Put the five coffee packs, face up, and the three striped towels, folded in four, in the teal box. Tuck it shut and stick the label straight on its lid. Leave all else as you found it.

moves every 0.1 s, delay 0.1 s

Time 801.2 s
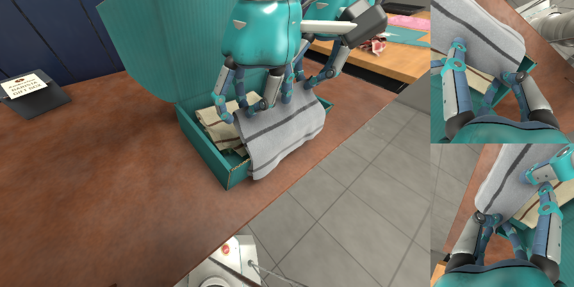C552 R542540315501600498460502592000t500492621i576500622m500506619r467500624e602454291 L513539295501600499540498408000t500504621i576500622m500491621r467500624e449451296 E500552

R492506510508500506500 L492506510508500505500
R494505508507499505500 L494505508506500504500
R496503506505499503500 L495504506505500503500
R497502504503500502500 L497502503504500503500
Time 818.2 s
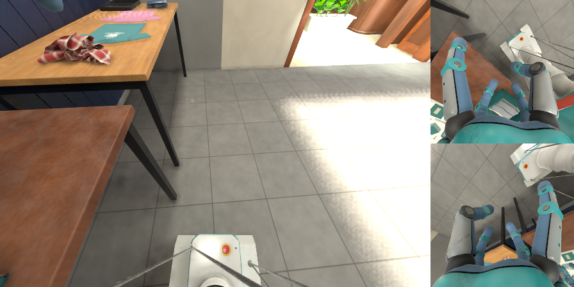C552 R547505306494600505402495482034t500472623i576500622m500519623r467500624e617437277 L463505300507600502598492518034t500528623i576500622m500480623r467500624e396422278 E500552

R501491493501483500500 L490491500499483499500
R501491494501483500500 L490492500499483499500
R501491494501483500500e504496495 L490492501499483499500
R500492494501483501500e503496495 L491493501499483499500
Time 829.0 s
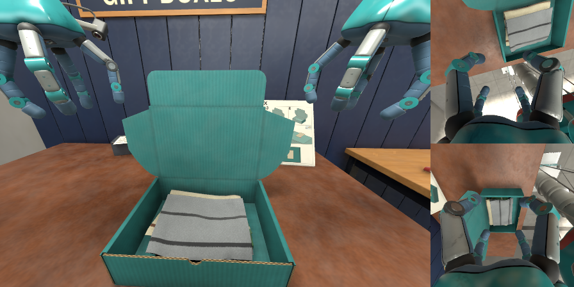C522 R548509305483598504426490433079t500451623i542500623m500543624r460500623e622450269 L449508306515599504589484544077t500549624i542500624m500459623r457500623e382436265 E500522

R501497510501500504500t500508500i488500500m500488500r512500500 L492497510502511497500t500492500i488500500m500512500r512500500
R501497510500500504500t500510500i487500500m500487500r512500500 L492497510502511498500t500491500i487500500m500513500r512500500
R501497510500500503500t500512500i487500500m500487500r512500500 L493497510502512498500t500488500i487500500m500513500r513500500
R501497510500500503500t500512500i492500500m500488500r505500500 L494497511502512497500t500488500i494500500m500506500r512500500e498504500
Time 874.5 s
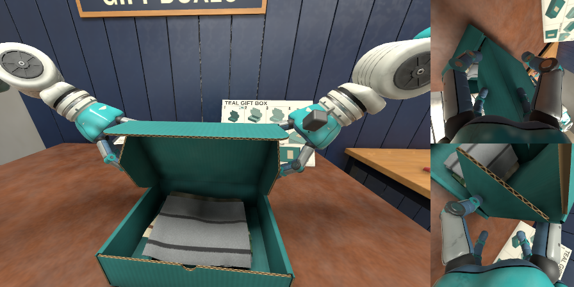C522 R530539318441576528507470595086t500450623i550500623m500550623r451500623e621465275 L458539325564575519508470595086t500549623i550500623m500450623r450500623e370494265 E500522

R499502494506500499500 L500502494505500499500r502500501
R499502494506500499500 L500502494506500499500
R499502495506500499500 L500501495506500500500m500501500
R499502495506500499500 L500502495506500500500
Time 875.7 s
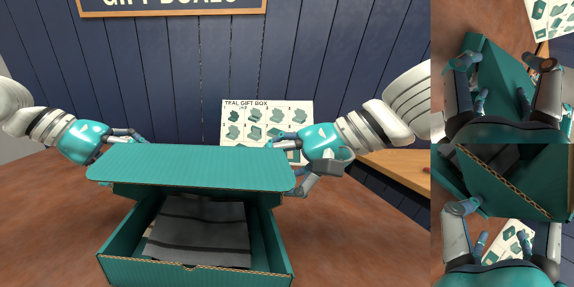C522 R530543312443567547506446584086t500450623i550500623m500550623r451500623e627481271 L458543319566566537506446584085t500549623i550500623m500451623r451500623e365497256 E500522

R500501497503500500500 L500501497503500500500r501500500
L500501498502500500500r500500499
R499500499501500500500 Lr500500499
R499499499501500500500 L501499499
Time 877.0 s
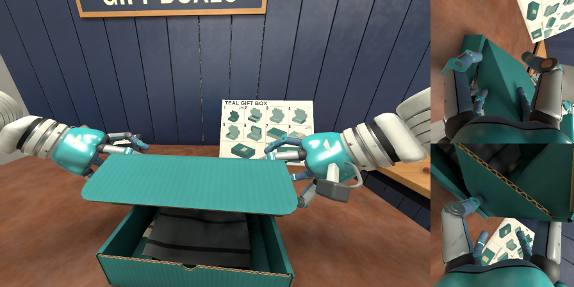C522 R530545311443563553506438579086t500450623i550500623m500550623r451500623e628488269 L458544317566561543506438578086t500549623i550500623m500450623r450500624e364500253 E500522

R500503496506500500500 L499503496506500499500
R500503496506500500500 L498503496506500500500
R501503496505500499500 L498503497506500500500r500500499
R502503496505500499500e502508496 L497503497505500499500
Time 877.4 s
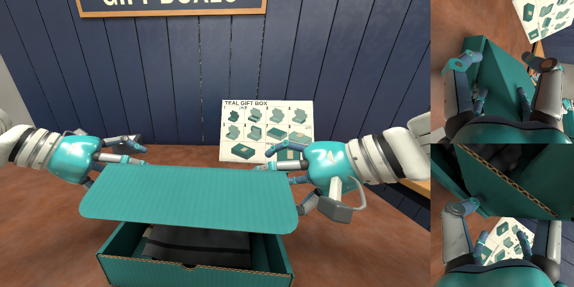C522 R530546309444558559505432573086t500450623i550500623m500550623r451500623e628493267 L457546316567557548506432573086t500549623i550500623m500450623r450500624e363503249 E500522

R502503497506500500500e502509495 L497503497505500499500r501500499
R503502497505500500500 L496503497505499500500m500501500
R503502497504500500500 L496502498504500500500
R502502497503500500500 L496502498503500499500
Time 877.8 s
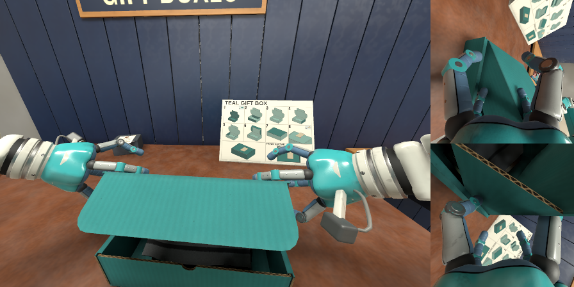C522 R531548308444554563505427568086t500451623i550500623m500550623r451500623e629496264 L456547315567553552505427568086t500549623i550500623m500450623r449500623e362505245 E500522

R502501498502500499500 L496502499
R502500498502500499500 L498500499502500500500r502500501
L498500499
Ri498500500 Lr503500501
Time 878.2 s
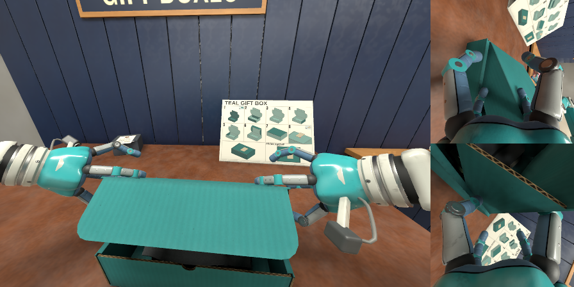C522 R532548307444552565505424565086t500451623i550500623m500550623r451500623e630497263 L454548315567551554505425565086t500549623i550500623m500450623r449500623e361506243 E500522

hold
hold
R502496499499499499500t500495500i503500500m500505500r494500500 Lr503500500
R504492499499499498500t500486500i514500500m500514500r486500500
R505488498498499497500t500485500i516500500m500514500r486500500 Lr504500500
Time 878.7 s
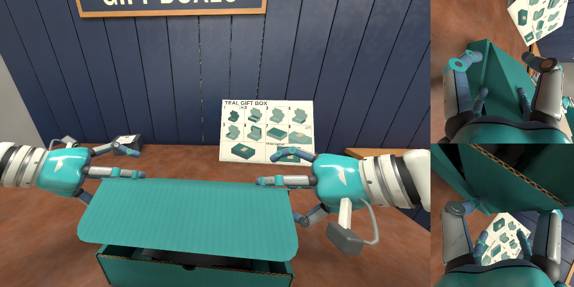C522 R532548307444553564503425566091t500448623i551500623m500552623r448500623e630495263 L454548315567551554504425565086t500549623i550500623m500450623r449500623e361506243 E500522

R505485497497498496500i511500500
R505481496496497494500
R504479495495496493500
R501480494494496491500
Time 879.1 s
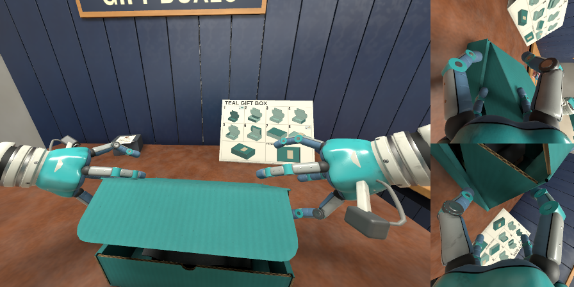C522 R535541306446561559495428570116t500435623i565500623m500564623r436500623e631482265 L454548315567551554504425565086t500549623i550500623m500450623r450500623e361506243 E500522

R497481493493496490500
R494483491493495490500t500501500
R491484490493495491500e484467514
R489486490493496491500
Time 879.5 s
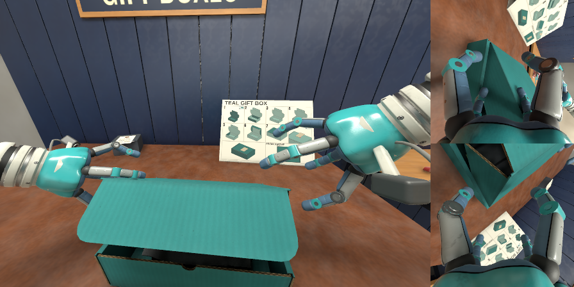C522 R533534303452573548481438576116t500435623i565500623m500564623r436500623e626468271 L454548315567551554504425565086t500549623i550500623m500450623r450500623e361506243 E500522

R487487490493496490500
R485488490493495490500
R485489489493495490500
R484490490493496490500
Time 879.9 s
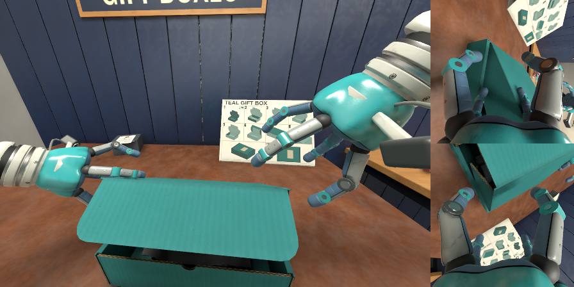C522 R527529298461584537467450580116t500435623i565500623m500564623r436500623e615457278 L454548315567551554504425565086t500549623i550500623m500450623r450500623e361506243 E500522

R482492491493496490500
R481495492493495491500
R480498493493495491500
R480499494493496491500
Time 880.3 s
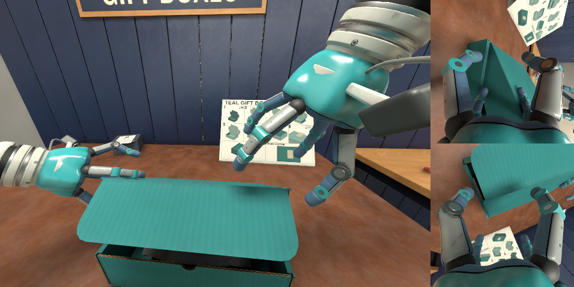C522 R520526294471593525455464582116t500436623i565500623m500564623r436500623e601451284 L454548315567551554504425565086t500549623i550500623m500450623r450500623e361506243 E500522

R479499494494496491500 Lr503500499
R479499494495496492500
R479500495495497493500
R479502496495497493500e468498507
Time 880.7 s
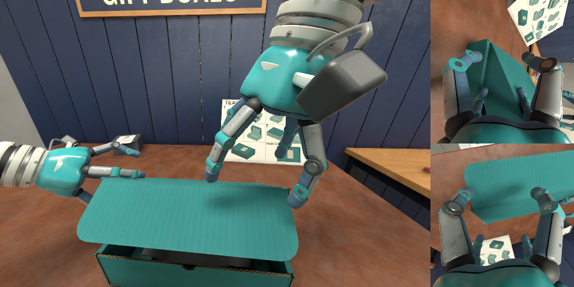C522 R510527291483597514446478581116t500436623i565500623m500564623r436500623e586449289 L454548315567551554504425566086t500549623i550500623m500450623r451500623e361506243 E500522

R479502496495497494500 Lr502500500
R479503496496497494500
R480504497497497495500 Lr502500501
R480505498497497495500
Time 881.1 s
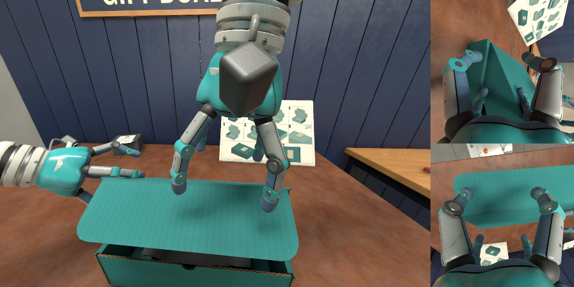C522 R501529290492599507440490580116t500436623i565500623m500564623r436500623e573450291 L454548315567551554504425566086t500549623i550500623m500450623r451500622e361506243 E500522

R480505498497498495500 Lr502500501
R482505499497498496500
R486505499498498497500
R490504499 Lr502500500
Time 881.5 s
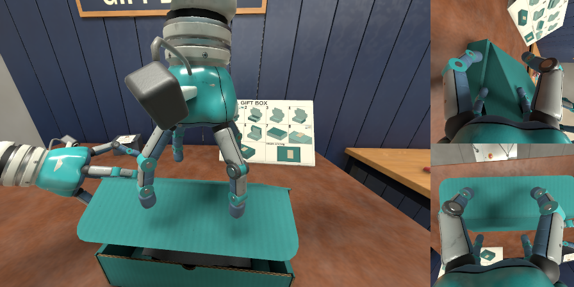C522 R493531289499600501437498578116t500436623i565500623m500564623r436500623e562454292 L454548315567551554504425566086t500549623i550500623m500450623r451500623e361506243 E500522

R493503499499500499500
R496501500 Lr501500500
hold
hold
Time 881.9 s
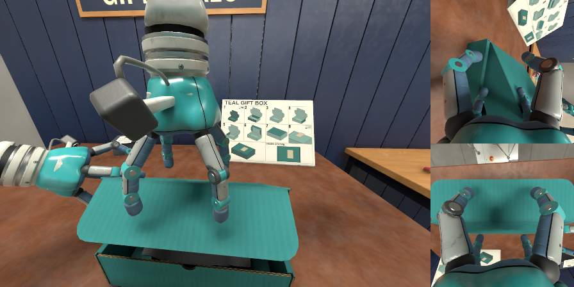C522 R491533289500600500437500577116t500436623i565500623m500564623r436500623e560455292 L454548315567551554504425566086t500549623i550500623m500450623r451500623e361506243 E500522

hold
R500500499
R500501500
R501502501500499500500
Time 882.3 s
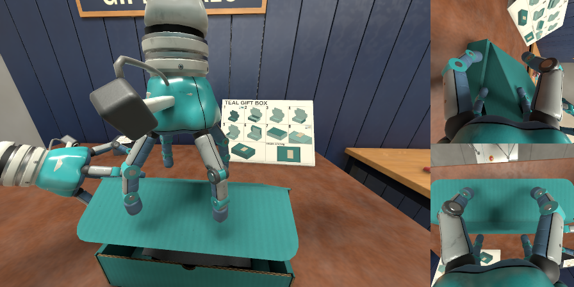C522 R491533289500600500437500578116t500436623i565500623m500564623r436500623e560455292 L454548315567551554504425566086t500549623i550500623m500450623r451500623e361506243 E500522

R501503501
R501504502499500500500
R500505502
R500505502500499500500
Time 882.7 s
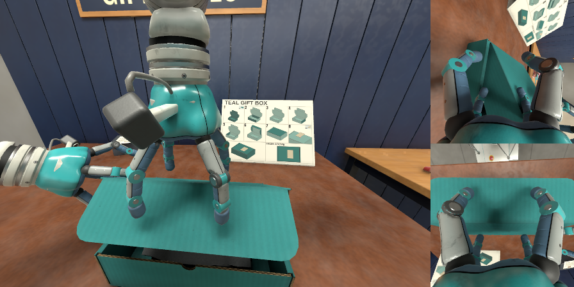C522 R491535290500600499436501577116t500436623i565500623m500564623r436500623e560457293 L454548315567551554504425565086t500549623i550500623m500450623r451500623e361506243 E500522

R501505502
R501505502
R500505502501500500500 Lr501500499
R500504502502500500500
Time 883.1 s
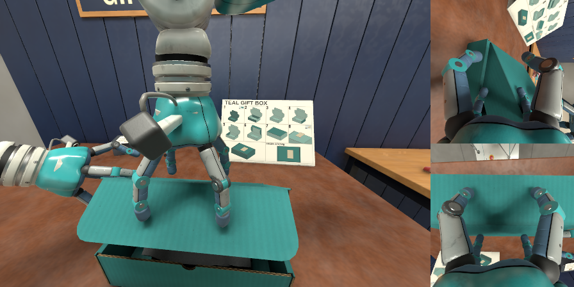C522 R491538291500600499436500576116t500436623i565500623m500564623r436500623e560459293 L454548315567551554504425566086t500549623i550500623m500450623r451500623e361506243 E500522

R500504502503500500500
R500505503503500500500e496497499
R500505503503500500500e496497499
R501504504e498501500 Lr500500501
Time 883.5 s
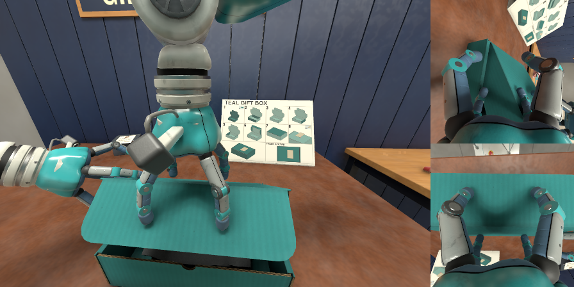C522 R491541293500600503435498576116t500435623i565500623m500564623r436500623e559458293 L454548315567551554505425565086t500549623i550500623m500450623r451500622e361506243 E500522

R501504504501500500500e500505501
R501504505
R500504505
R500504505500500500500i499500500
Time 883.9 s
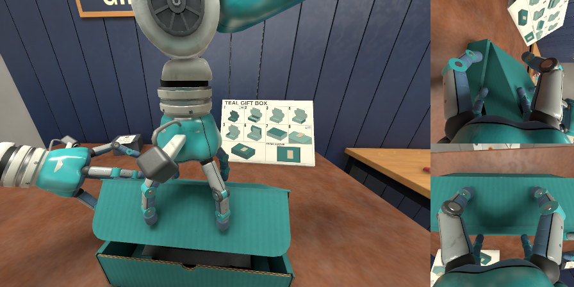C522 R492543295500600504436497576116t500435623i565500623m500564623r436500623e559460293 L454548315567551554505425565086t500549623i550500623m500450623r450500623e361506243 E500522

R501505503499500500500
R501505501501500500500i499500500
R500506499503500500500i499500500
R500506497504500500500t500502501
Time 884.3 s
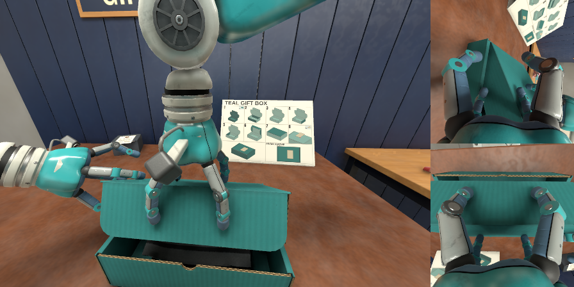C522 R492545296500600504436497577117t500434623i565500623m500564623r436500623e558462293 L454548315567551554505424565086t500549623i550500623m500450623r451500623e361506243 E500522

R500506496505500500500
R500506496506500499500i498500500
R500506497506500499500
R500505498505500500500
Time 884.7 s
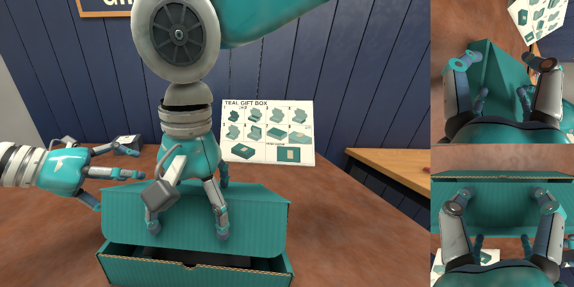C522 R492548294501599512436492576116t500435623i565500623m500564623r436500623e556461293 L454548315567551554505424565086t500549623i550500623m500450623r451500623e361506243 E500522

R500504498504499500500t500502500
R500503499503500500500
R500502499502500500500t500503500
hold
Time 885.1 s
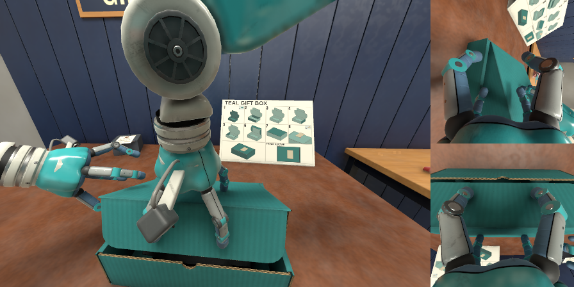C522 R491550294501599517436488576116t500435623i565500623m500564623r436500623e554461293 L454548315567551554505424565086t500549623i550500623m500450623r451500623e361506244 E500522

R500500500501500500500t500503501
hold
hold
hold
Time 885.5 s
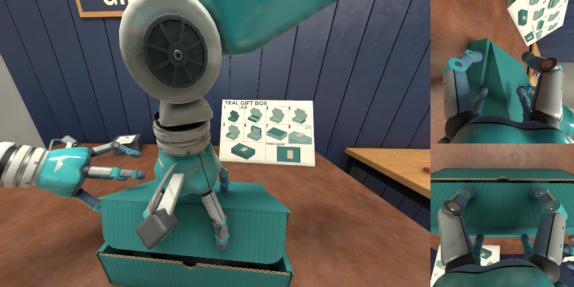C522 R491550294501598517436488576116t500435623i565500623m500565623r436500623e554461293 L454548315567551554505424565086t500549623i550500623m500450623r451500623e361506244 E500522

hold
R500500501
R500501502i498500501
R500502502
R500502502501500500500
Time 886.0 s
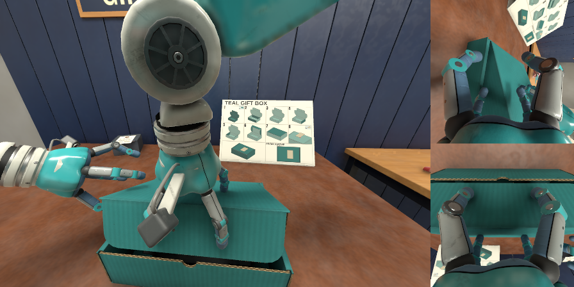C522 R491550294501598517436488576116t500435623i565500623m500565623r436500623e554462293 L454548315567551554505424565086t500549623i550500623m500450623r451500623e361506244 E500522

R500503502
R500503502502500500500
R500503501
R500502500501500500500i499500501
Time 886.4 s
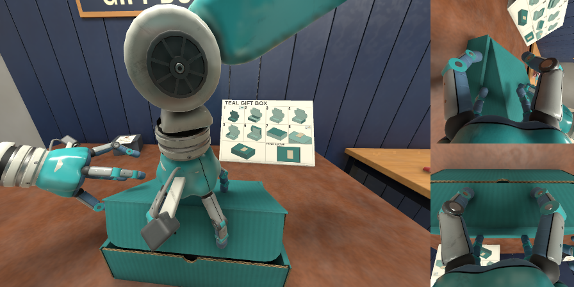C522 R491552295502598519436486575116t500435623i565500623m500565623r435500623e553462293 L454548315567551554505424565086t500549623i550500623m500450623r451500623e361506243 E500522

R500501500501500500500
R500501500
hold
hold
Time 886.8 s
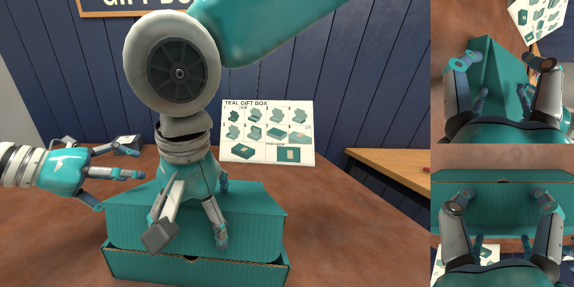C522 R491552295502598520436485575117t500435623i565500624m500565623r435500623e553462293 L454548315567551554505424565086t500549623i550500623m500450623r451500623e361506244 E500522

Ri498500500
Rt500501500i501500500m500495500r504500500
Rr505500500
Rm500495500r505500500
Rm500497500r503500500
Rt500508502i489500502m500489502r511500502
hold
